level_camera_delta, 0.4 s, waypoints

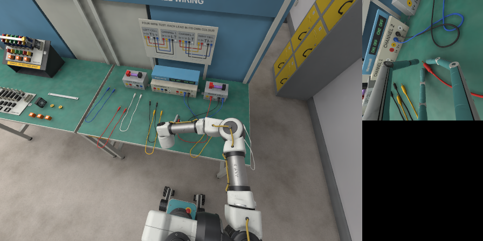R -19 963 534, 21 59 78, -15 81 -57, 23, tips 0 -18 199, 16 9 200, -16 9 199. Base. Camera 984, 0 88 48, 100 0 0

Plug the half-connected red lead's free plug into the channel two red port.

R501506501500500500499t500500500i500500500m500500500 B499499500
